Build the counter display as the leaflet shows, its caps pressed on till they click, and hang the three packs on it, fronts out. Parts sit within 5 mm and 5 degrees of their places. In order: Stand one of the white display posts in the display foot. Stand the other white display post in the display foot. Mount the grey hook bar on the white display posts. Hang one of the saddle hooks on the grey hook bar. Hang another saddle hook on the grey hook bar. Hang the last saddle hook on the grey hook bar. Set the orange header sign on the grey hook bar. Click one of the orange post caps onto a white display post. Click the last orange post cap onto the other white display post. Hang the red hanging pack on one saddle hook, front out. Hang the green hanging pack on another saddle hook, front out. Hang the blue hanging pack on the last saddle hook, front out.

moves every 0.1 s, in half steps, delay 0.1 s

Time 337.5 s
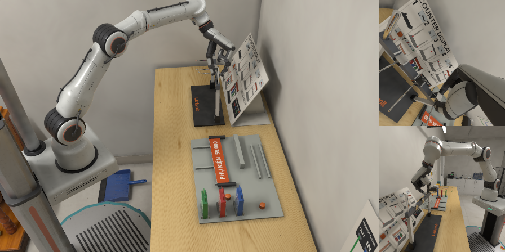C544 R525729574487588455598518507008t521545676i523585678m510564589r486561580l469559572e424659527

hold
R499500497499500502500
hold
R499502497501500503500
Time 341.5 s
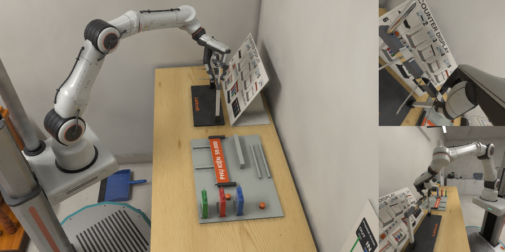C544 R524735575501589455600502506010t522544677i522587679m510564589r486561580l469559572e418654525

Rt501498500i500502500
Rt500494500i499506500m500500503r500499502l500499502
Rt500494500m500498509r500499505l501497507
Rt500495500m499499506r500498505l500498505
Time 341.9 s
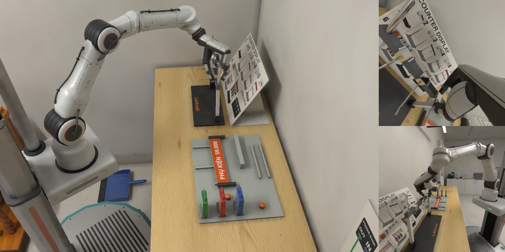C544 R524735574501589454600502506018t521538677i521593679m510563593r486560582l469557575e418654525

Rt500499500m499497507r500498509l501497505
Rt500501500i500499499m500498506l501499506
Rr500499507
Rm500500503r500500503l500501504
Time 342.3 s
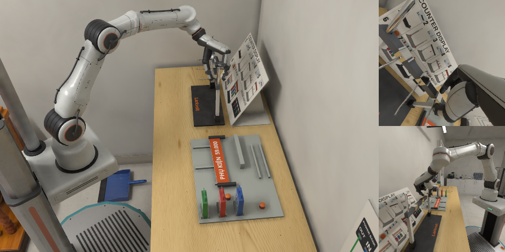C544 R524735574501589455600502506018t521538677i521594678m509560601r486558592l470555583e418654525

Rm499501503r500499502
hold
hold
Rm500502502
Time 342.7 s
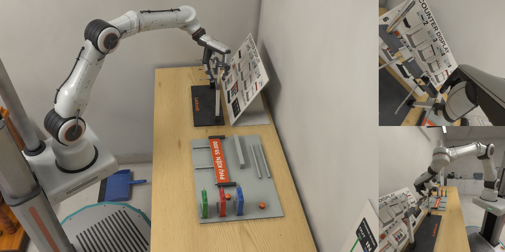C544 R524735574501589455600502506018t521538677i521594678m509560604r486557594l469556584e418654525

Ri500499500
hold
hold
hold
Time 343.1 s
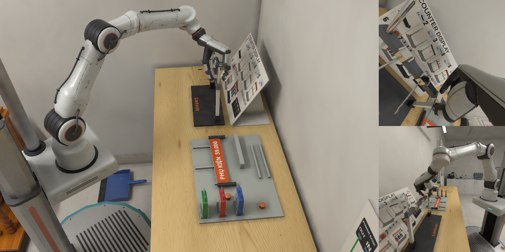C544 R524735574501589455600502506019t521538677i521594678m509562605r486557594l469556584e418654525

Rm499500500l501500500
hold
Ri501500500
hold
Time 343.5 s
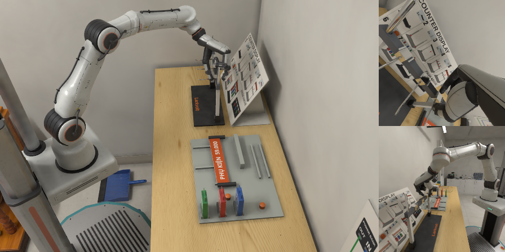C544 R524735574501589455600502506018t521538677i522594678m508562605r486557594l470556584e418654525

hold
hold
hold
hold
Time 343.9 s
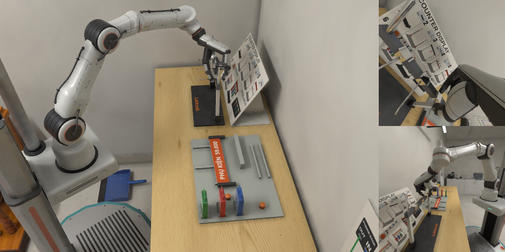C544 R524735574501589455600502506018t521538677i523594678m508562605r486557594l470556584e418654525

hold
Rm499500500
hold
hold
